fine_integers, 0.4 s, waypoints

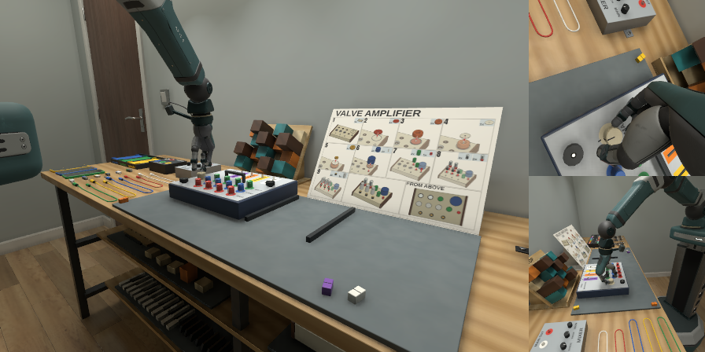R 657 -12 91, -49 3 -87, 87 -5 -49, 18, tips 15 23 124, 15 70 125, 6 43 74. Base. Camera -104 -406 266, 94 23 -23, 24 -97 -1
65725,-1173,9090,-19784,-18776,4908,1832,1542,2340,12420,1530,7044,12550,646,4300,7416,0,0,0

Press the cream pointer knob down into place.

65603,-1034,9081,-19709,-18871,4934,1824,1478,2411,12422,1531,6957,12542,641,4302,7358,-4,0,3
